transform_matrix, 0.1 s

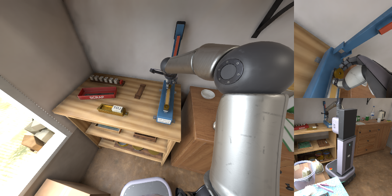R 591 -208 898, -1 0 -100, 73 -69 -1, 33, tips 13 17 105, 20 62 105, 5 62 105, -8 34 54. Base. Head -7 46. Camera 131 -11 1283, 69 -8 -72, -12 -99 0
matrix: 0.685 0.728 -0.006 0.591 0.728 -0.685 0.001 -0.208 -0.004 -0.005 -1.000 0.898; gripper: 0.033; thumb: 0.013 0.017 0.105; index: 0.020 0.062 0.105; middle: 0.005 0.062 0.105; ring: -0.008 0.034 0.054
base: 0.000 0.000 0.000
head: -0.122 0.800

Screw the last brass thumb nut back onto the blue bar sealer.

matrix: 0.126 0.992 -0.008 0.590 0.992 -0.126 0.006 -0.205 0.005 -0.008 -1.000 0.898; thumb: 0.013 0.016 0.105; index: 0.020 0.062 0.106
head: -0.124 0.799
